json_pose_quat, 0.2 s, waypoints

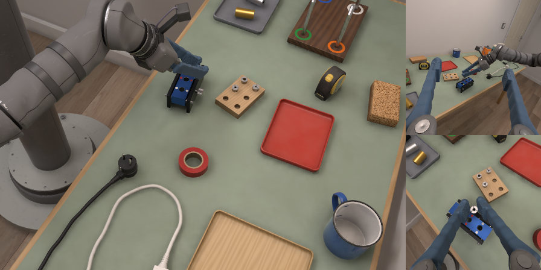R 521 -258 95, 63 29 -72, 42 -91 0, 15. L 400 32 322, 35 -93 -7, -93 -36 5, 124. Camera 468 -910 787, 7 56 -82, 100 -5 5
{"right": {"position": [0.521, -0.258, 0.095], "rotation": [0.078, -0.906, -0.199, -0.365], "gripper": 0.015}, "left": {"position": [0.400, 0.032, 0.322], "rotation": [0.403, 0.612, -0.399, 0.551], "gripper": 0.124}}

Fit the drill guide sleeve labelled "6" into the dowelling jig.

{"right": {"position": [0.502, -0.249, 0.088], "rotation": [0.079, -0.907, -0.199, -0.364], "gripper": 0.008}}
